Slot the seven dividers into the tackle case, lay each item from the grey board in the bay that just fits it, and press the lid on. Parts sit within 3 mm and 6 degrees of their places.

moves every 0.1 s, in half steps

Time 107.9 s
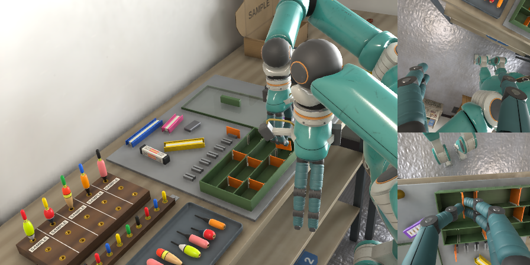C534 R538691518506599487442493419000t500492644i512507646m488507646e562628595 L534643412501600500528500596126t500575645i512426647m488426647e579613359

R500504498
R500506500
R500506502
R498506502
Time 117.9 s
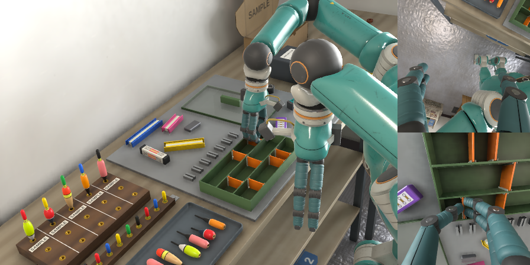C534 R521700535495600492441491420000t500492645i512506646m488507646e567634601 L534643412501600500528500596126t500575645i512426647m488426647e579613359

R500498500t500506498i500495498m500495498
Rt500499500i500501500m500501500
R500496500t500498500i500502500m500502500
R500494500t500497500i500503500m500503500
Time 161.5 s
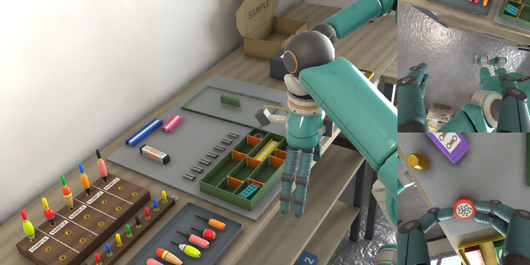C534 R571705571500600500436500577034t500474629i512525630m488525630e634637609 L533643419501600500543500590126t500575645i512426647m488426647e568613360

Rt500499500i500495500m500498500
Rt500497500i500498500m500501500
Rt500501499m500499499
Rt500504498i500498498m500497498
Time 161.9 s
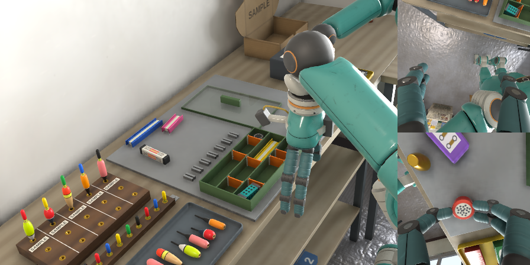C534 R571705571500600500436500577033t500473630i512522631m488524630e634637609 L533643419501600500543500590126t500575645i512426647m488426647e568613360

Rt500507497i500496498m500494498
Rt500504499i500497499m500496500
Ri500496499m500496499
Rt500505498
hold
R500498500
R500484500e502488496
R498464496
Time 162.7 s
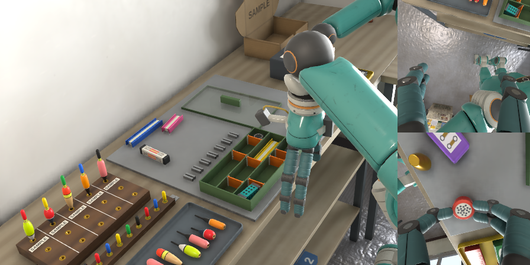C534 R571704571500600500436500577032t500473630i512522631m488523631e635636608 L533643419501600500543500590126t500575645i512426647m488426647e568614360

R484444480500498500500
R466436462500496500500m500495498
R444456436500494500500t500506498
R428484416500492500500i500495498m500494498
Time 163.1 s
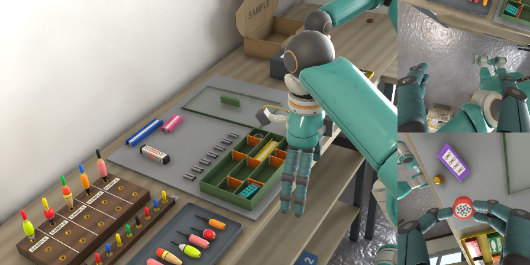C534 R564692563500600500434500575032t500473630i512522631m488523631e624631607 L533643419501600500543500590126t500575645i512426647m488426647e568613360

R421498408500492500500
R423500406498492500500e378480455
R423500406498492500500e386480445
R423500408500492502500e392488437
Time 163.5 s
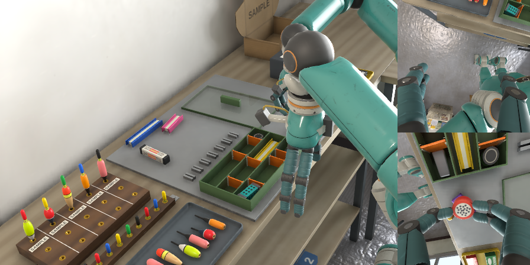C534 R547692542501600500430500571032t500473630i512522631m488523631e596627597 L533643419501600500543500590126t500575645i512426647m488426647e568613360

R423500408500492502500e398496431
R423500408500492502500e406500425
R425500408498490500500e414502420
R425500410498490500500e422504414
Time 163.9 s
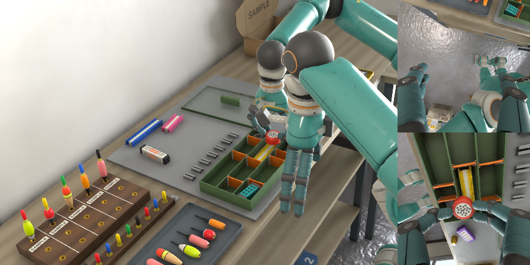C534 R530692521501600500425501566032t500473630i512522631m488523631e575627580 L533643419501600500543500590126t500575645i512426647m488426647e568613360

R423498410500492502500
R423500410500492502500
R425500412500492502500
R428500416500492502500
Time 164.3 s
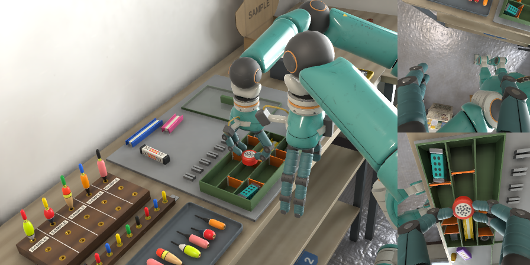C534 R513692501501600500421501561032t500473630i512522631m488523631e560630558 L533643419501600500543500590126t500575645i512426647m488426647e568613360

R438500426500494502500e467514406
R452502444500496502500e478510422
R470508466500496502500
R484514484
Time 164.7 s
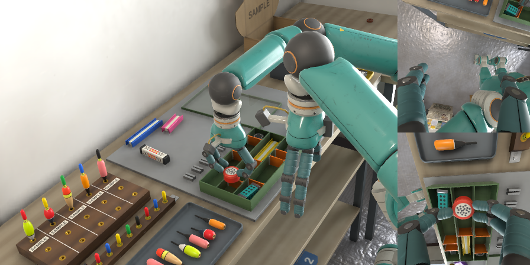C534 R502693488501600500419500558032t500473630i512522631m488523631e554633541 L533643419501600500543500590126t500575645i512426647m488426647e568614360

R494510496
R498506500
hold
hold
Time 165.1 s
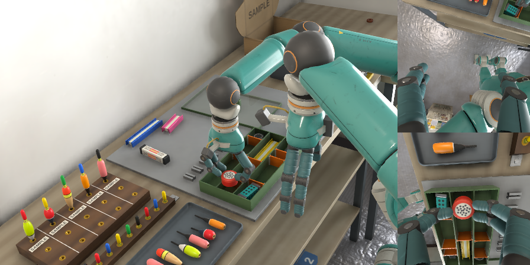C534 R501694488500600500419500558032t500473630i512522631m488523631e554634540 L533643419501600500543500590126t500575645i512426647m488426647e568614360

hold
R500502498t500511494i500492497m500491496
R500506496t500517491i500487495m500486494
R500516498t500519489i500486493m500485492
R502524500t500520489i500485493m500483492
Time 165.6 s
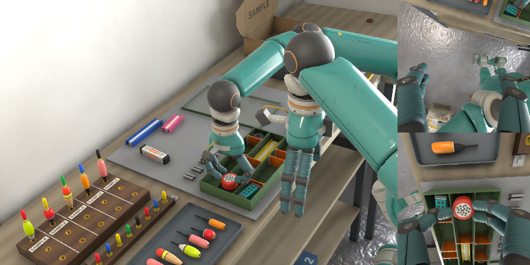C534 R501697487500600500419500558032t500474630i512522631m488523631e554635540 L533643419501600500543500590126t500575645i512426647m488426647e568614360

R502524500
R500518500m500484492
Rt500519489i500486494m500485493
R500502498
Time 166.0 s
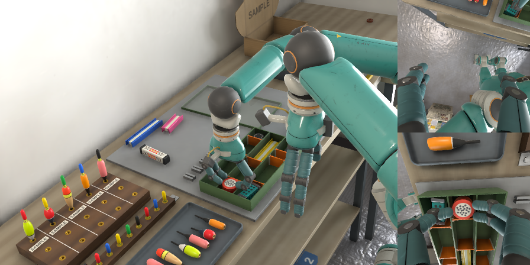C534 R501700487500600500419500558032t500473631i512522631m488523631e553637541 L533643419501600500543500590126t500575645i512426647m488426647e568614360

Rt500518490i500487495
Rm500486494
Rt500517491i500488495
hold
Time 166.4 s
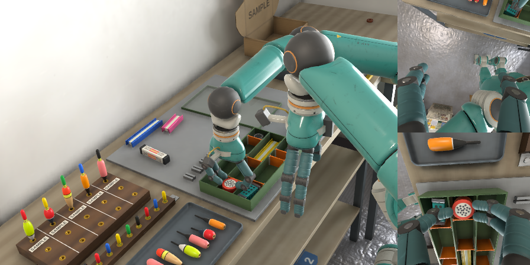C534 R501700487500600500419500558032t500474631i512522631m488523631e553637540 L533643419501600500543500590126t500575645i512426647m488426647e568614360

R500500500500502500500t500513493i500491496m500490495
Rt500505498i500497499m500496499
R500498500t500499500i500501500m500501500
Rt500498500i500502500m500502500
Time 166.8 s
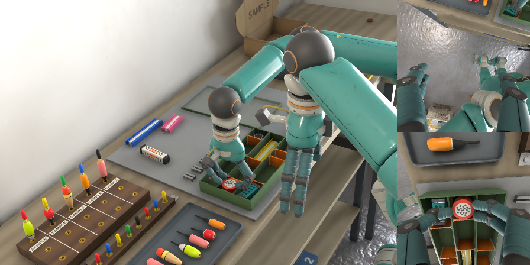C534 R501700487500600500419500559032t500473631i512522631m488523631e553637540 L533643419501600500543500590126t500575645i512426647m488426647e568614360

Rt500496500i500504500m500504500
Rt500492500i500510500m500509500
Rt500494500m500507500
Rt500497499i500506499
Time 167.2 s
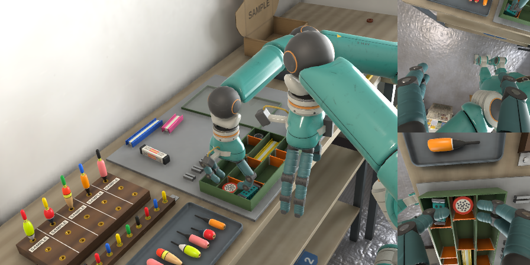C534 R501700487500600500419500559047t500467630i512531631m488530631e553637540 L533643419501600500543500590126t500575645i512426647m488426647e568614360

hold
hold
R500498500
R500494500t500501500
R500492500
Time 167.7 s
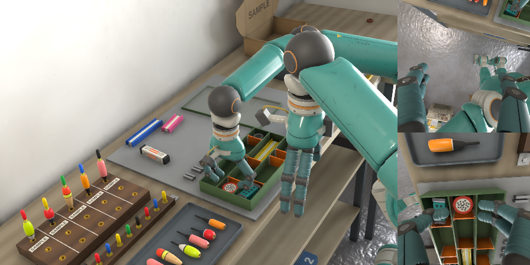C534 R501699487500600500419500559047t500467629i512532630m488531631e553637540 L533643419501600500543500590126t500575645i512426647m488426647e568614360

R500490500
R500486500t500503500i500496500m500497499
R508484508500502500500t500511500i500489500m500489499
R520486520500508500500t500504499i500496499m500497499
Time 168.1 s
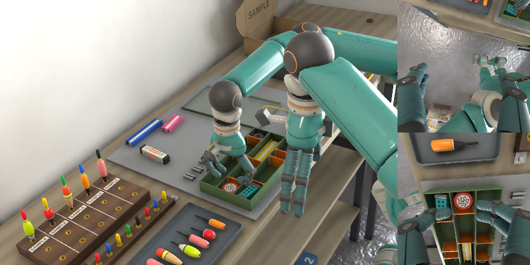C534 R502696488500600500420500560036t500473630i512526631m488526630e554635541 L533643419501600500543500590126t500575645i512426647m488426647e568614360

R544490542500516500500t500503500i500498500m500498500e520474562
R568496560498524500500t500502500i500496500m500496500e533466590
R582498574498528500500e543468600
R586500578500530500500t500503500e551476600
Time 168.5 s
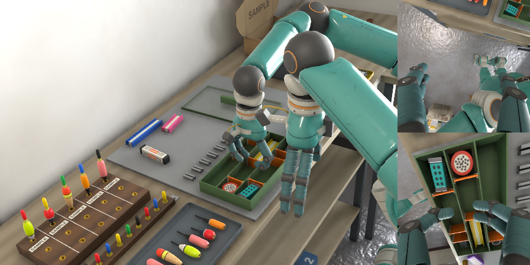C534 R517695502499600500432500574030t500475630i512522630m488523630e561629559 L533643419501600500543500590126t500575645i512426647m488426647e568614360

R586500580500530498500t500501499i500499500m500499500e557478592
R586500580500530498500t500508496i500494497m500494497
R586500578500530498500t500501500i500499500m500499500
R586500580500530498500t500502499i500497499m500497499
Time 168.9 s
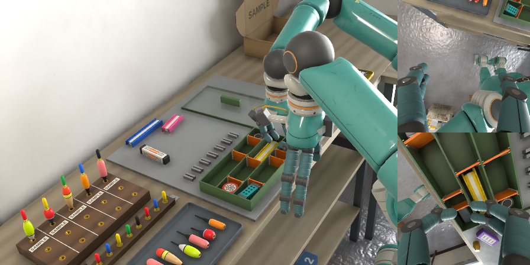C534 R536695520499600500451500587022t500480628i512519629m488519629e575625579 L533643419501600500543499590126t500575645i512426647m488426647e568614360

R586500580500530498500t500498502i500502502m500502502e586490574
R586500578500528498500e594490569
R582498576500528498500i500502501
R578500574500528498500
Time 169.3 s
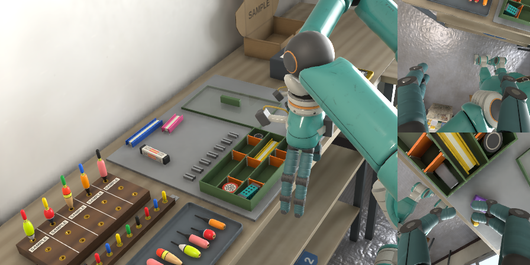C534 R555695537499600499472500596025t500478629i512520631m488521631e596624595 L533643419501600500543499590126t500575645i512426647m488426647e568614360

R568500562500524498500
R554502548502518498500
R532508530502512498500
R514514516
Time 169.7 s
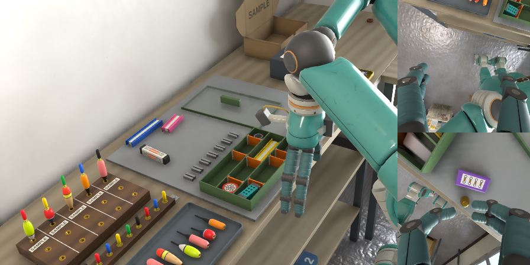C534 R565697546500600500484500599026t500478629i512521631m488521631e612626603 L533643419501600500543500590126t500575645i512426647m488426647e568614360

R504512506
R500508500500500500500
hold
R500500500
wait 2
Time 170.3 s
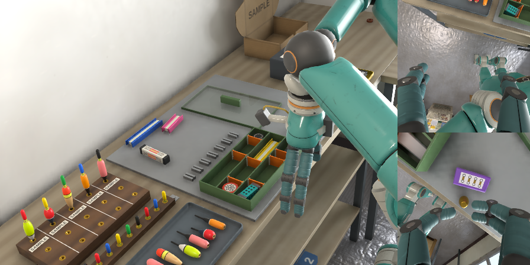C534 R565698547500600500484500599026t500478629i512521631m488521631e613627603 L533643419501600500543500590126t500575645i512426647m488426647e568613360

R502520500
R506540500
R504540500
R502530500e494504500
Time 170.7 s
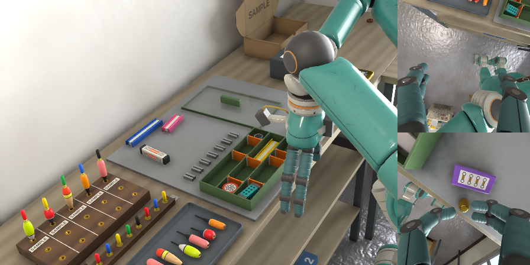C534 R566704547500600500484500599026t500478629i512521631m488521631e611630604 L533643419501600500543500590126t500575645i512426647m488426647e568613360

R500518498
R500506500t500505500i500496500m500496500
R500504500t500506500i500495500m500495500
Ri500495500m500495500
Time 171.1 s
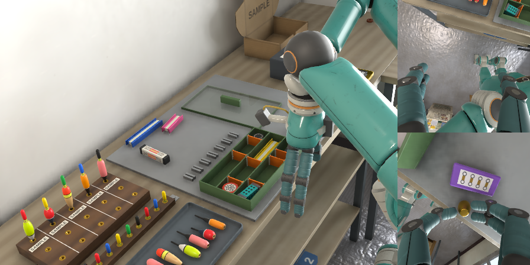C534 R566707547500600500484500599020t500481629i512518631m488518631e611630604 L533643419501600500543500590126t500575645i512426647m488426647e568614360

Rt500503500i500495500m500495500
Rt500502500i500498500m500495500
Rt500498499i500499499m500499499
Rt500501498i500498498m500498498
R500498500t500502498i500497498m500497498
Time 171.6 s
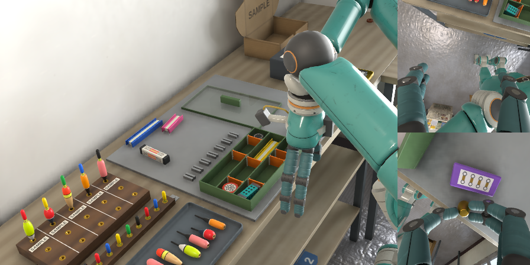C534 R566707547500600500484500599016t500482629i512516630m488515630e611630604 L533643419501600500543500590126t500575645i512426647m488426647e568614360

R500480500m500498499
R496460498500498500500t500504498i500497499m500497499
R480444480500482500500i500496499
R460438456500464500500
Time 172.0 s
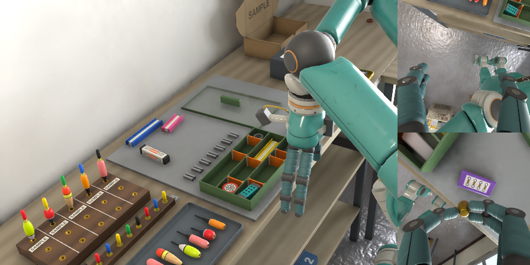C534 R563697544500600500475500597016t500483629i512516631m488515631e610627603 L533643419501600500543500590126t500575645i512426647m488426647e568614360

R436458432500452500500t500505498m500496498
R422486416500444500500i500495498m500495498e388482437
R419500410502442500500
R421500412500444500500t500506497i500494497
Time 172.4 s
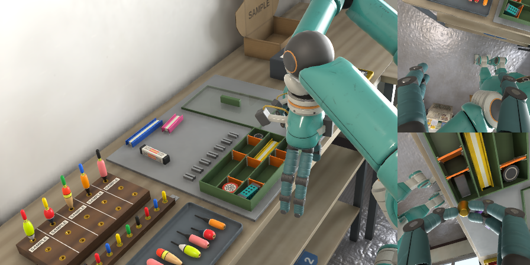C534 R546694525500600501437500578015t500482630i512515631m488515631e588623590 L533643419501600500543500590126t500575645i512426647m488426647e568613360

R430502424500452500500
R444502440500462502500
R466508462498474502500
R484514482498486502500
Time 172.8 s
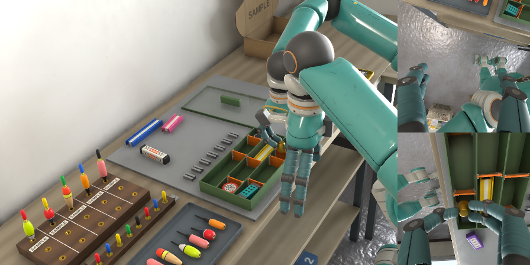C534 R536695514500600500420500560015t500483630i512515631m488515631e574626578 L533643419501600500543500590126t500575645i512426647m488426647e568613360

R494512494
hold
R500502502
Re502494498
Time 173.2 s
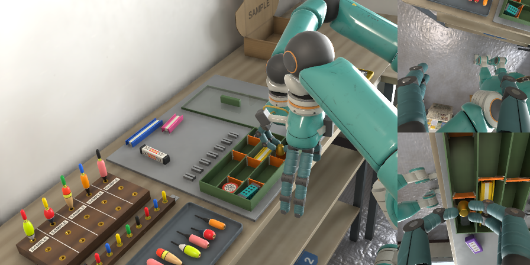C534 R536697514500600500419500559015t500483630i512515631m488515631e573627578 L533643419501600500543500590126t500575645i512426647m488426647e568613360

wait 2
R500500500
hold
Rt500507496i500494497m500494497
R498502502t500511494i500491495m500492496
R498506506m500491496
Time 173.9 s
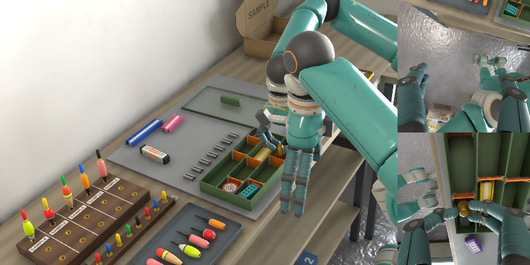C534 R535697514500600500419500559015t500483630i512516631m488515631e573626578 L533643419501600500543500590126t500575645i512426647m488426647e568613360

R498512504i500490495
R500514502
R500512500
R500510500
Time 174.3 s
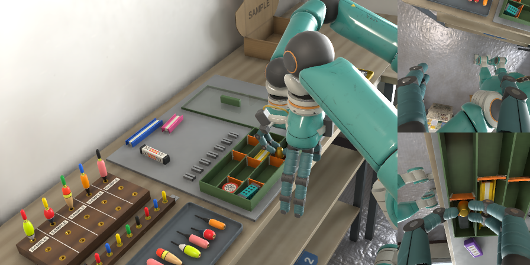C534 R535700514500600500419500559015t500483630i512515631m488514631e572628578 L533643419501600500543500590126t500575645i512426647m488426647e568613360

Ri500491496m500492496
R500502500t500510495
Ri500492496
Rt500509495
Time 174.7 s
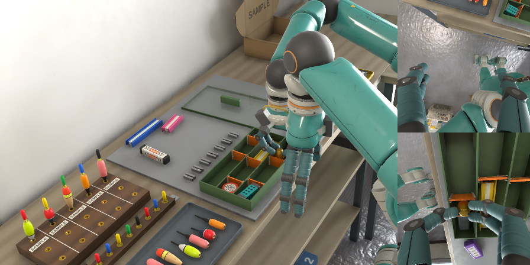C534 R535700514500600500419500559015t500483630i512515631m488514631e572628578 L533643419501600500543500590126t500575645i512426647m488426647e568613360

Rt500507496i500494497m500494497
Rt500502499i500498499m500498499
Rt500499500i500501500m500501500
R500498500t500498500i500502500m500502500
Rt500496500i500504500m500504500
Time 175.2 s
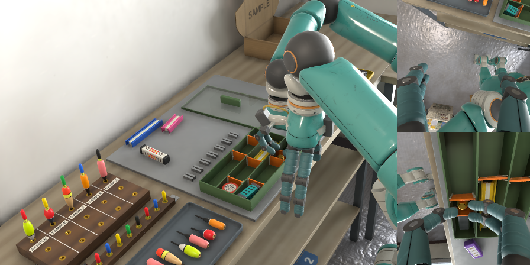C534 R535700514500600500419500559017t500482630i512516631m488515631e572628578 L533643419501600500543500590126t500575645i512426647m488426647e568613360

Rt500494500i500507500m500508500
hold
hold
Ri500501499
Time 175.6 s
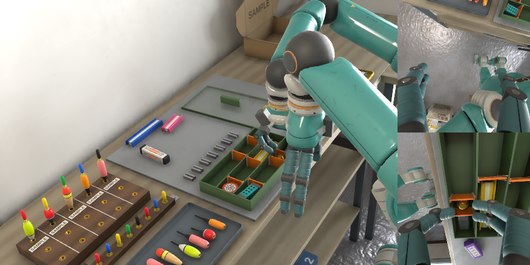C534 R535700514500600500419500559029t500476630i512522631m488523631e572628578 L533643419501600500543500590126t500575645i512426647m488426647e568613360

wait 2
Rm500500499
R500498500
R500494500
R500492500
R500490500
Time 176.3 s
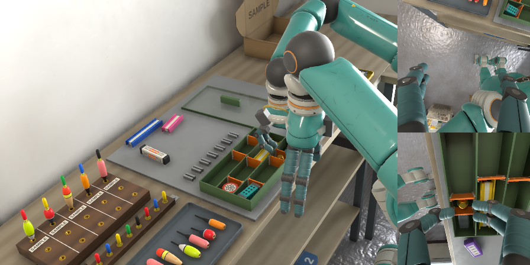C534 R535699514500600500419500559029t500476630i512522630m488523630e573628578 L533643419501600500543500590126t500575645i512426647m488426647e568613360

R502486502500498500500t500497499i500504500m500503500
R506484512500494500500
R514484528500488500500m500503500
R530490560502478500500t500499500
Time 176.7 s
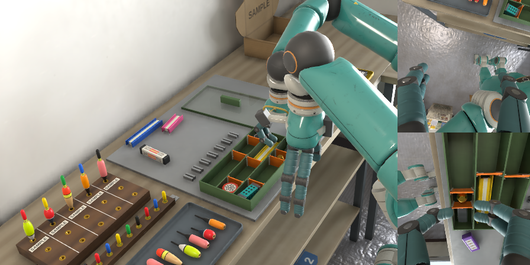C534 R537696517500600500416500555035t500473629i512525630m488525630e575627581 L533643419501600500543500590126t500575645i512426647m488426647e568613360

R545498590502468498500e572506570
R553500604500462498500e590510577
R553500604500462500500e598514571
R545500590502466500500e588512554
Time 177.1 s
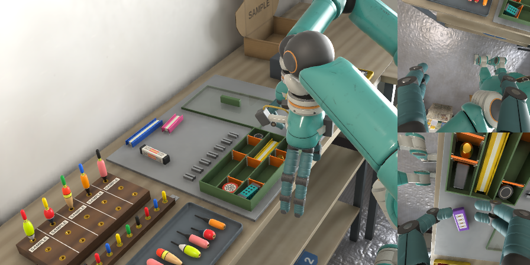C534 R547695539499600500405500531036t500473629i512526630m488526630e594629597 L533643419501600500543500590126t500575645i512426647m488426647e568614360

R538502570502472498500
R522508544500482498500
R510514522500492500500
R504512508
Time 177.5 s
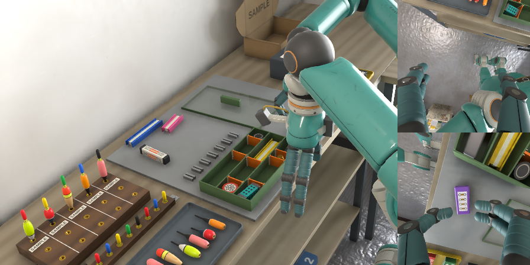C534 R553697549500600499401500517036t500473629i512526630m488526630e605632603 L533643419501600500543500590126t500575645i512426647m488426647e568613360

R500506502
R500504500
R500502500
hold
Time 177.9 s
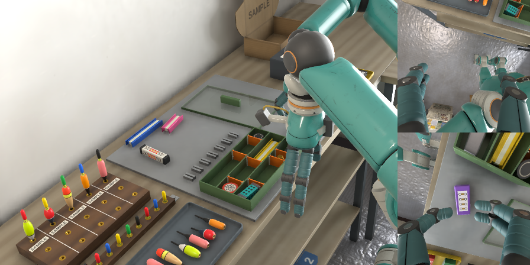C534 R553698550500600500401500517036t500473629i512526630m488526630e605632603 L533643419501600500543500590126t500575645i512426647m488426647e568613360

hold
R500518498
R502534496
R502534498
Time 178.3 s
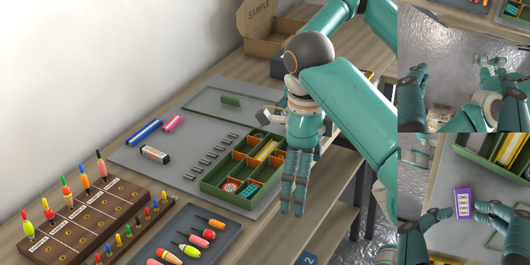C534 R553703549500600500401500517036t500473629i512526630m488526630e605634603 L533643419501600500543500590126t500575645i512426647m488426647e568613360

R500526498
R500516498
R500506500t500505500i500496500m500496500
R500504502t500506500i500495500m500495500
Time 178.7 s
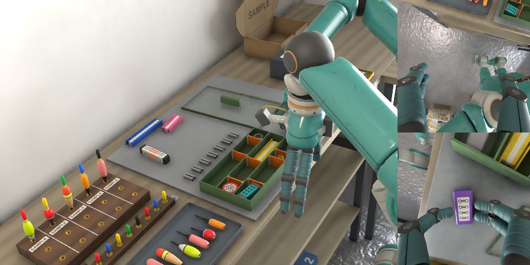C534 R553706549500600500401500517032t500475629i512524630m488524630e604635603 L533643419501600500543500590126t500575645i512426647m488426647e568613360

hold
Ri500495500m500495500
Rt500502500i500495500m500495500
Rt500498500i500499500m500499500
Rt500501498i500498499m500498499
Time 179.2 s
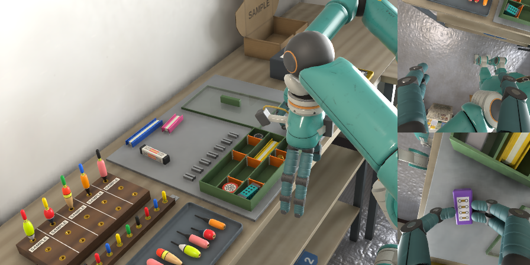C534 R553706549500600500401500517026t500478630i512520631m488520631e604635603 L533643419501600500543500590126t500575645i512426647m488426647e568613360

Rt500504497i500497498m500497498
Ri500497498m500497498
R500496500t500506498i500495498m500495498
R500480500
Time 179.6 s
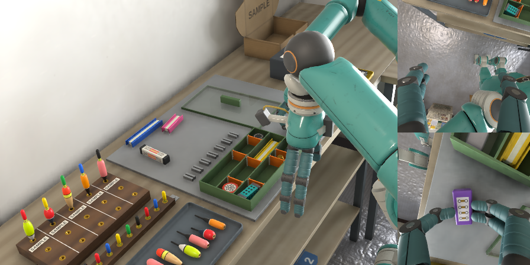C534 R553706549500600500401500517026t500477629i512520630m488520630e604635603 L533643419501600500543500590126t500575645i512426647m488426647e568613360

R496462498500502500500
R476444486500510500500t500506497e482470482
R450436472500520500500
R420456456500528500500
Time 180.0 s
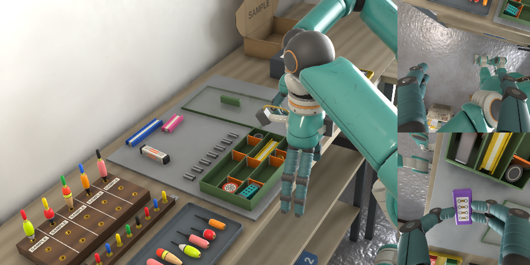C534 R548695546500600500403500524026t500477630i512520630m488520630e600630600 L533643419501600500543500590126t500575645i512426647m488426647e568614360

R402486443500532500500
R394500439500534500500
R398502443500532500500e412496428
R412502452500528500500
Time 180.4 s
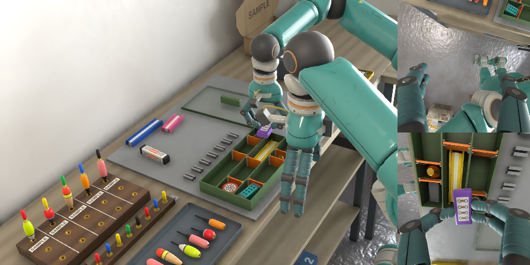C534 R526693534501600500412501547026t500477630i512520630m488520630e579629586 L533643419501600500543500590126t500575645i512426647m488426647e568614360

R430502460500522502500
R456510476500514502500
R478514488500508502500
R492512496500504502500
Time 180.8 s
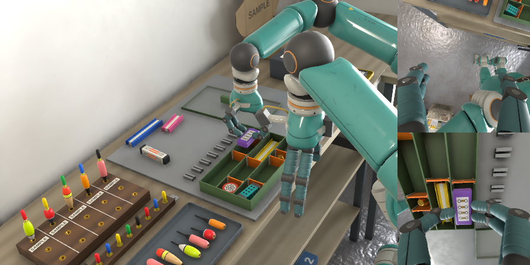C534 R515694527501600500418501558026t500477630i512520630m488520630e571630577 L533643419501600500543500590126t500575645i512426647m488426647e568614360

hold
hold
hold
hold
R500514500
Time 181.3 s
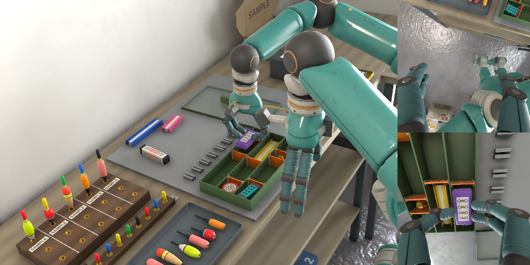C534 R515695527500600500419500558026t500477630i512520630m488520630e570631577 L533643419501600500543500590126t500575645i512426647m488426647e568614360

R498528500
R498526500
R500516500
hold
